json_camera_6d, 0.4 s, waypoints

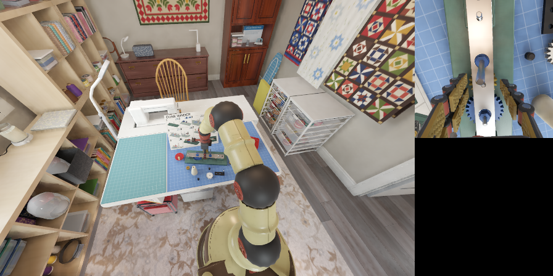R -17 126 1087, 0 64 77, -7 77 -64, 54. Camera 988, 0 -64 -77
{"arm": {"position": [-0.017, 0.126, 1.087], "rotation": [0.998, 0.052, -0.044, -0.068, 0.766, -0.639], "gripper": 0.054}}

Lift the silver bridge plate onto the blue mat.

{"arm": {"position": [-0.017, 0.130, 1.094], "rotation": [0.998, 0.053, -0.042, -0.067, 0.769, -0.636], "gripper": 0.054}}
